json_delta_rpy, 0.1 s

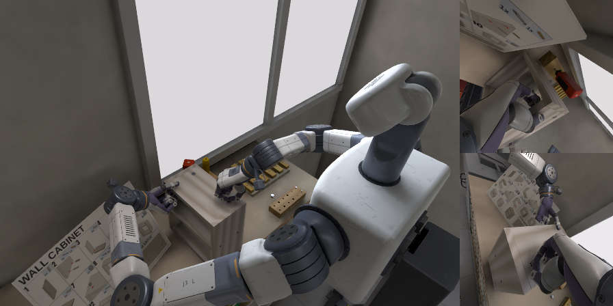R 411 59 263, 0 1 -100, 75 66 1, 0, tips 17 40 106, 19 51 108, 6 44 72, -10 40 64, -21 39 58. L 581 143 250, 1 -100 6, 0 6 100, 10, tips 14 -33 124, 24 -58 124, 6 -58 125, -10 -43 56, -22 -42 51. Base. Camera -71 545 1031, 54 -55 -64, -69 -73 4

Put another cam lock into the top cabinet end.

{"right": {"position": {"x": 0.1, "y": 0.0, "z": -2.3}, "middle": {"middle_x": 0.1, "middle_y": 0.0, "middle_z": -1.9}, "little": {"little_x": -0.2, "little_y": 0.0, "little_z": -1.2}}, "left": {"grip": 0.00}}
